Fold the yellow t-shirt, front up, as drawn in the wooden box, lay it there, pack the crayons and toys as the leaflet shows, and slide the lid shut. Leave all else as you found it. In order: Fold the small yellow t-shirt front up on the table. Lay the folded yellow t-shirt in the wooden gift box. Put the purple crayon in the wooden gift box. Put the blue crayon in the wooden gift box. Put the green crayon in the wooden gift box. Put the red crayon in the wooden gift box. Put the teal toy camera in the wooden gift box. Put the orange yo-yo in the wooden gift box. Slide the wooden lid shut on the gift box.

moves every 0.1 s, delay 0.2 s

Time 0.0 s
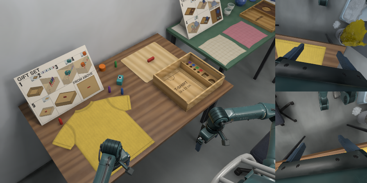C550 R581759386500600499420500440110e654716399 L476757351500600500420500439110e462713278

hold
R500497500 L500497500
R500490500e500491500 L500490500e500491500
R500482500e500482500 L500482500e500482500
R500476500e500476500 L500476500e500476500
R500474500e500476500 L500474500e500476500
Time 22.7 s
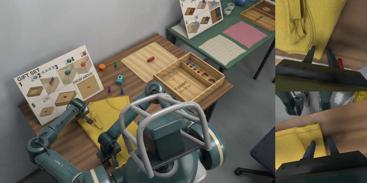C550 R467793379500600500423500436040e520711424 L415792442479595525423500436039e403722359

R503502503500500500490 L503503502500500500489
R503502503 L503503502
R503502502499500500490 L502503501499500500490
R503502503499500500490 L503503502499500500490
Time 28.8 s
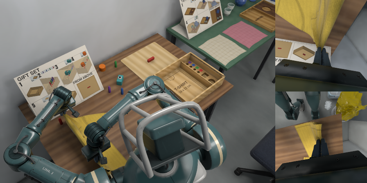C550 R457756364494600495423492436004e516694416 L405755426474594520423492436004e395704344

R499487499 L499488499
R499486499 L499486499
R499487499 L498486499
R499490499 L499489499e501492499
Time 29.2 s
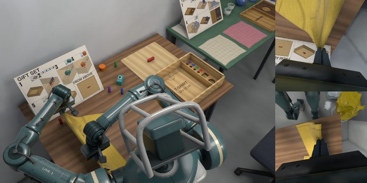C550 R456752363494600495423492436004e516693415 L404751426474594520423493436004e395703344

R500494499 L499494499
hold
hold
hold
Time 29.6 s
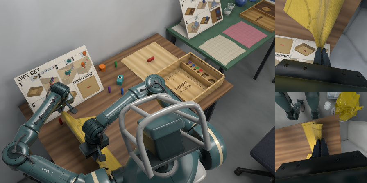C550 R456748363494600495423492436004e516691415 L404747426474594521423493436004e395701343

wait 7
R502501502499500501500 L503501503499500501500
R505502504499500502500 L506502505498500502500
R508502507498500502500 L508503507498500503500
R508502507498500502500 L508503507498500503500
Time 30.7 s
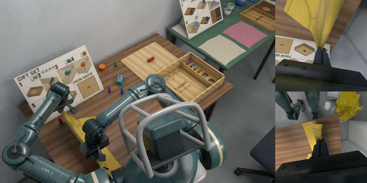C550 R456749364493600494423491436004e518691416 L405748426473594520423492436004e396701345

R509503507498500503500 L509503507498500503500
R510503508497500503500 L510502508498500503500
R510502509497500503500 L511501509497500503500
R511501509497500503500 L511501509497500503500
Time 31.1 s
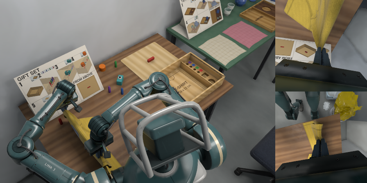C550 R460750366490599492424487437004e521692420 L408749429470594517424487437004e398700349

R511501509497500503500e519501513 L511502510497500504500
R512501510497500504500 L512502510497500504500
R513502511497500503500 L513502511497500504500
R514503511497500503500 L513503511497500503500
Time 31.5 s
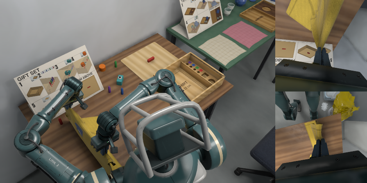C550 R464750370485598488424481437004e529694426 L412749433465593513425481437004e403700356

R514504511497500503500 L514505511497500503500
R514506512497500503500 L514506511497500503500e516499518
R514507512497500503500 L515506512498501504500e517499518
R514507512497500504500 L514507512498501504500e518501519
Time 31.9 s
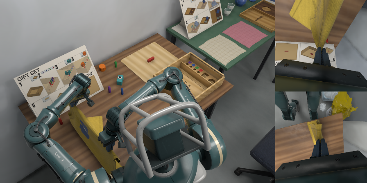C550 R470751374481597484425475438004e538696432 L418751437461592509426475438004e409700364

R514508512497500503500 L514509511497500503500e518504518
R514509512498500503500 L514509511497500503500e519505518
R514511512498500503500 L514510512498500503500e519504516
R514512511498500503500 L514512512498500503500e520508517
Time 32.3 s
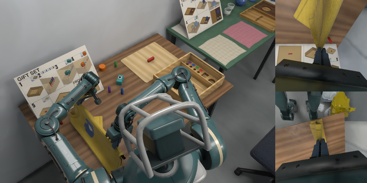C550 R476755380475595479427468440004e551701437 L424754443456590505427468439004e418701373

R514513511497500503500 L514513511498500503500e519508515
R513514511497500503500 L513514510497500503500
R512514511498500502500 L512514510498500503500
R512514510498500502500 L512515510498500503500
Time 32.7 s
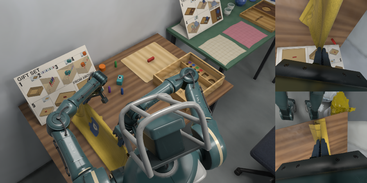C550 R482760385471593476428462441004e561707440 L430759447452588502429463441004e426704379

R511515509498500502500 L511515509498501503500
R511515509498500503500 L511516508498501503500
R510515508498500503500 L510516508498500502500
R509516508498499502500 L509516508498500502500
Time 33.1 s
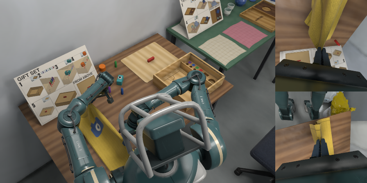C550 R486765388468591474430459442004e568711441 L434764451449586500430458442004e432707383

R509517507498499502500 L508516507498500502500
R508516507498500502500 L508516506499500502500
R507515506499500502500 L507515506499500502500
R506515505499500502500 L506515505498500502500
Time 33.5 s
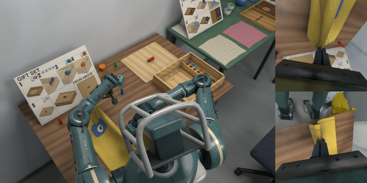C550 R491773392465589470432454443004e578718440 L439772454446584497432454443004e442714387

R505514505499500502500 L505514504498500502500
R505514504 L505514504499500502500
R504514503499500501500 L504513504
R504513503499500501500 L504514503499500501500
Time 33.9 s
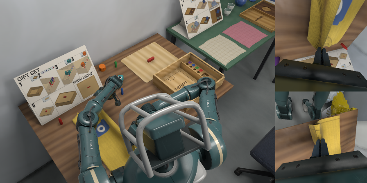C550 R493778394463588469433452444004e582721439 L441777456444583495433452444004e448718389

R504512503499500501500 L503512502499500501500
R503511502499500501500 L503511501499501501500
R502511502499500501500 L502510502499500501500
R502509502 L502510502499500501500
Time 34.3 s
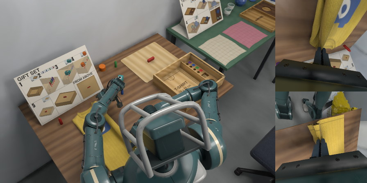C550 R494784395462587468434450444004e585725438 L443783458443582495433450445004e454723390

R501505501 L502506501
R500502500
hold
hold
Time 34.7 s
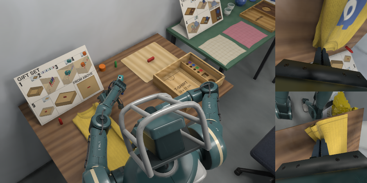C550 R495787396461586467434449445004e587727438 L443786458442581494434449445004e459726390

hold
hold
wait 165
R498494498497500503500 L498495499500500501500
R495487496495500506500 L496490497499500502500
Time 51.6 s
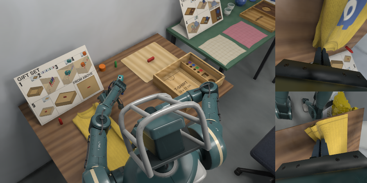C550 R495787396461586467434449445004e587727438 L443786458442581494434449445004e459726390

R493482494493500509500e510497498 L494485495499500503500
R492481493492500510500e510500497 L493483494498501503500
R490481491490500511500 L490481493498501504500
R489482489489500512500 L489482491497501504500e486483499
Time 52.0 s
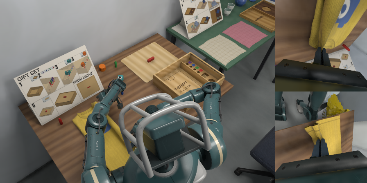C550 R493782394453579461439439449003e589727437 L442782457440579494435446446004e456724390

R488483490489500513500 L488483490497500506500e488486498
R488484490490500513500 L487483490496500507500e489487498
R488486490490500512500 L487485490496501506500e489489497
R489488490491500511500 L487486489496501506500e489489497
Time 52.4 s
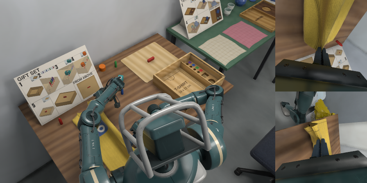C550 R488774390441564451451423459003e593730435 L437775453434575491439440449004e449717389

R490492491492500509500 L489490490497501505500e489493497
R492495493494500507500 L490492492498500504500
R495497496497500504500 L494495496499500502500
R498499498499500502500 L498498498499500501500
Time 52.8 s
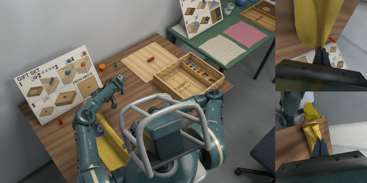C550 R484770386432548444463412470003e594736434 L432770449429569489443433453004e445713388

L500500500
hold
hold
hold
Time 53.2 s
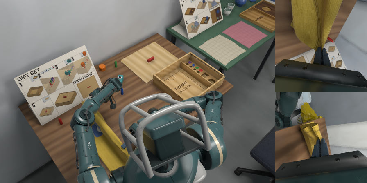C550 R483770386431545443465411471003e594738433 L431769448428568488444432453004e444713388

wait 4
R499499499 L498500499 B500498500
R496500497 L496500497 B501496500
R494500494 L494500495 B502492500
R492500493 L493500493 B503490500
R491500492 L490500491 B503488500
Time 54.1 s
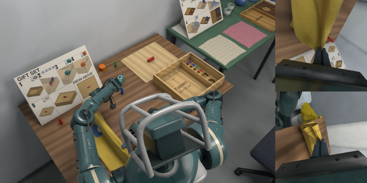C550 R483770385431546443465411471003e593738435 L431769448428568488443432453004e443712388

R489500490 L489499490 B504486500
R488500490 L488499490 B504485500
R489500491 L489499491 B504486500
R490500491 L490500492 B503487500
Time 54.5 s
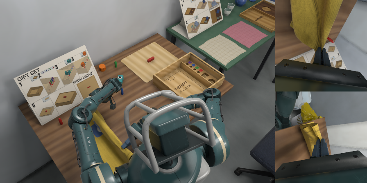C550 R483769385431546443465411471003e592738440 L431769448428568488443432453004e441711389

R491500492 L491500492 B503488500
R493500494 L493500494 B503491500
R495500496e492497502 L495500496 B502494500
R497500497 L496500497 B501497500
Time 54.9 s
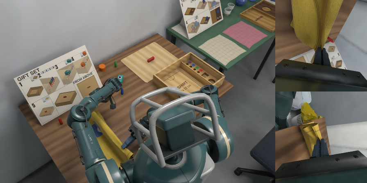C550 R483770385431546443465411471003e591738444 L431769448428568488443432453004e440710390

hold
hold
hold
hold
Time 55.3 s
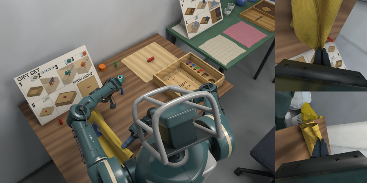C550 R483770385431546443465411471003e590737445 L431769448428568488444432453004e439709390

hold
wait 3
R503502502 L502501502
R506503505499500501500 L505503504500500501500
R508505506 L508505506
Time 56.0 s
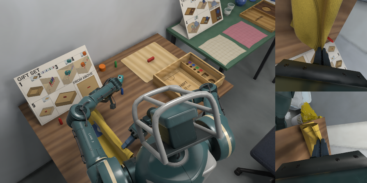C550 R483770385431546443465411471003e590737445 L431769448428568488444432453004e439709390

R509506507499500502500 L508506507500501502500
R509507508498500502500 L509507507
R510508509498500502500 L509507508499501501500
R510510509 L510509508499501501500
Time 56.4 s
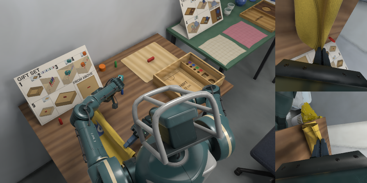C550 R486771388431544443466410472003e594740444 L434770450427567488444431454004e443711392

R511512508499500501500 L510510508500501502500
R511513509 L510512508
R511514509 L510513508501501501500
R510513509501500499500 L509512508
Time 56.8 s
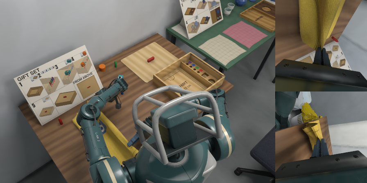C550 R490775391430541442468409474003e601744441 L438774454426566489445430455004e449715395

R510511508502500497500 L509511508501501500500
R510509508503500496500 L510509508
R510507508504500496500 L511509508501501499500
R509506508504500496500 L510507508502501499500
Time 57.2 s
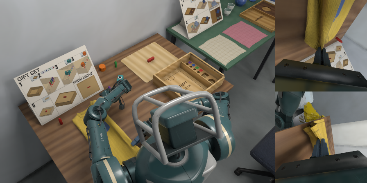C550 R494781395430543443467410473003e606745438 L442779457425565490445430454004e455720397

R507504507503500496500 L509506508
R506503505502500496500 L508504507501500499500
R506502504502500497500 L507503506501500499500
R504501503 L504502503
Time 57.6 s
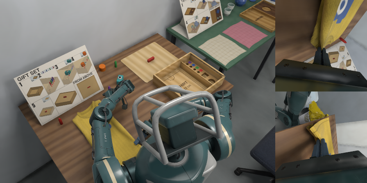C550 R498783398433550445462413468003e608742438 L446782460426567492444432454004e461723398

hold
hold
hold
hold
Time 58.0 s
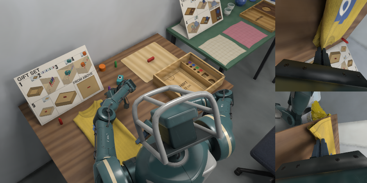C550 R500784399434552446459415467003e609741438 L448783462426567493443433453004e464724398

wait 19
R498495498501500500500 L499496499
R496491496501500499500e493491506 L497491497500500499500
R494488495501500498500 L495488496500499498500
R493487496501500498500 L494488496501499498500
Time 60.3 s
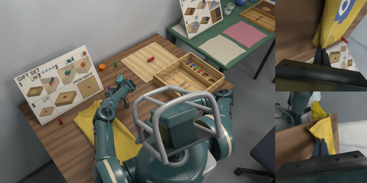C550 R499782399434553446459415466003e608740439 L447781461427568493443433453004e462723398

R494486495502499498500 L494488496e487487498
R493484494 L493487495500499498500e486484496
R492484493502500498500 L493486494500499498500
R491483492502500498500 L492485494501499498500
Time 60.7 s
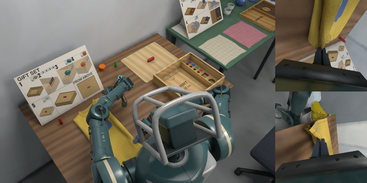C550 R496776397436556447457417464003e604736443 L445776459429570493441435452004e456717397

R490484491502500497500 L492486493501499498500
R489483492503501496500 L491484493501499497500
R489482491504501496500 L490484492501499497500
R489481490504500496500 L489483492501499497500
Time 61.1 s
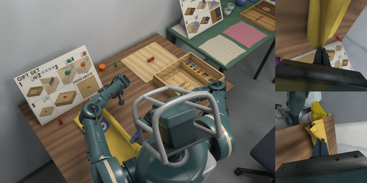C550 R493770394438560449454420462003e599732445 L442771457431572493440437450004e451713395

R487481490504500495500 L489483491502499497500
R486482489504500495500 L489483491502500497500
R485482488504500495500 L487483490502500497500
R485482487505500495500 L487483489501499496500
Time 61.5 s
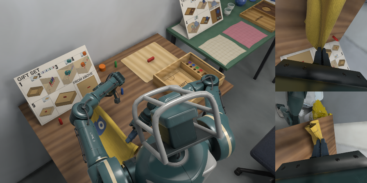C550 R488763390443567453448426457003e588725448 L438764453434575494438442448004e442708392

R484482486505500494500e462474500 L486484488502499496500
R483483485505500494500e462472497 L485485488502499496500
R481484485505500494500 L484484488503499496500
R481487484505500494500 L484485487503499495500e479489480
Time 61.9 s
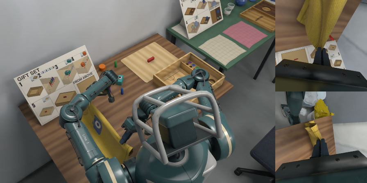C550 R480755383449575458442434452003e570713449 L431756448439579496435447446004e431702384

R479489483505500494500 L483485486503500495500
R479492481505500494500 L482488486503500496500
R478494481505500494500 L482491485502499496500
R478497481504500495500 L481493484502499496500
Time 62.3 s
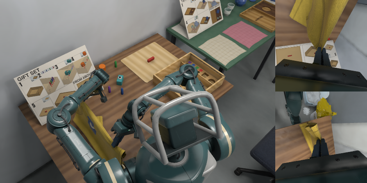C550 R473750377455582463437442448003e558706446 L425751443444583499432453444004e424699378

R481505484 L479494483502500495500
R486513488500500501500 L479496483502500496500
R492520494497500504500 L482499486502499497500
R497521499495500506500 L486504489501499498500
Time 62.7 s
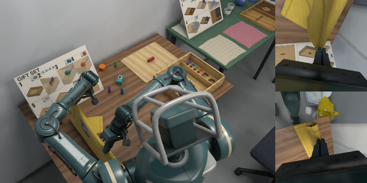C550 R465751370460586467434449445003e543701439 L417748436450586501429460442004e416698368

R504518504494500507500 L490514492e493504491
R509514507494500507500 L494522494499500501500e496506496
R512511509494500507500 L500522500498500503500e502506506
R513509510494500507500 L506518505497501505500
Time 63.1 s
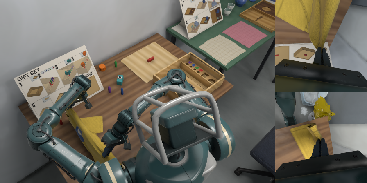C550 R464759370453580462439439449003e544709441 L411752432452588502429462441003e411699362

R512509510494500507500 L511515510496501506500
R511509509494500507500 L515513512496501506500
R509508507494500506500 L514512512497500506500
R508508507495499506500 L512510510497501506500
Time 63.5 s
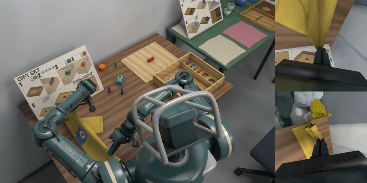C550 R469763374445571455445429455003e555717446 L414759434445584498431454444004e413701366

R508507506495499506500 L511510508497501506500
R508507506495500506500 L510509508497501505500
R507506506496500505500 L509508507497500505500
R506506505496500505500 L508508506497500505500
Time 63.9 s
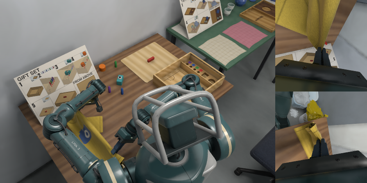C550 R472766377440562450452421461003e565724448 L419764438438579495435446446004e420704375

R506506505496500505500 L508508506497501505500
R506505505496500505500 L507506506497501504500
R505504504497500504500 L507505506497501504500
R504503504497500503500 L506505505498500503500
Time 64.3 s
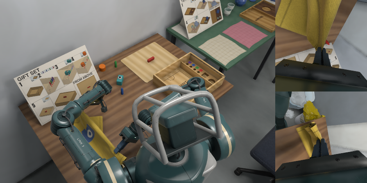C550 R475768379435554447458416465003e573730448 L423767441433574492439439449004e426706381

R503502502498500502500 L503503503499500502500
R501501501
hold
hold
